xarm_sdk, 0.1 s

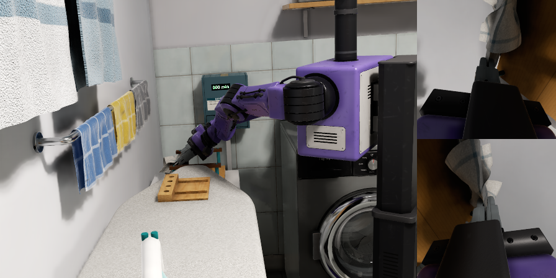R 765 -133 114, 63 51 -59, 50 32 81, 6. L 699 -26 115, 75 32 -58, -49 -31 -81, 2. Base. Camera -427 1341 612, 57 -79 -23, -82 -57 -7
right.set_servo_cartesian([764.7, -132.6, 114.2, 126.0, -3.3, 126.9])
right.set_gripper_position(58)
left.set_servo_cartesian([698.9, -26.3, 115.3, -125.6, -4.2, -63.5])
left.set_gripper_position(19)
base.move(0.0, 0.0, 0.0)

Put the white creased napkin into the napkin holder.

right.set_servo_cartesian([747.8, -143.3, 102.1, 126.3, -3.5, 126.9])
right.set_gripper_position(61)
left.set_servo_cartesian([682.2, -36.8, 103.3, -126.3, -3.9, -62.9])
left.set_gripper_position(0)
